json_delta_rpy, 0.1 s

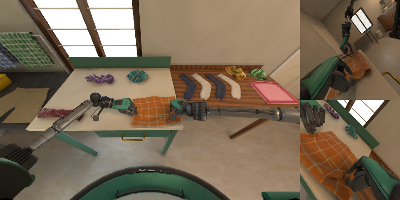R 421 -136 884, 9 3 -100, 94 34 9, 5, tips 15 33 124, 16 61 125, 6 44 74, -10 40 65, -21 39 59. L 418 97 873, 1 -50 -86, 0 86 -50, 2, tips 15 -35 122, 16 -59 123, 7 -43 71, -10 -40 63, -21 -39 57. Base. Head 0 48. Camera 96 0 1393, 64 0 -77, 0 -100 0

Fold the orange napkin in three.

{"right": {"grip": 0.07, "thumb": {"thumb_x": 0.2, "thumb_y": 1.5, "thumb_z": -0.1}}, "left": {"grip": 0.06, "thumb": {"thumb_x": -0.8, "thumb_y": 10.8, "thumb_z": 2.2}, "index": {"index_x": -1.7, "index_y": -10.5, "index_z": 2.2}, "middle": {"middle_x": 0.0, "middle_y": 0.0, "middle_z": 4.3}, "ring": {"ring_x": 0.0, "ring_y": 0.1, "ring_z": 4.4}, "little": {"little_x": -0.5, "little_y": 1.0, "little_z": 3.5}}}
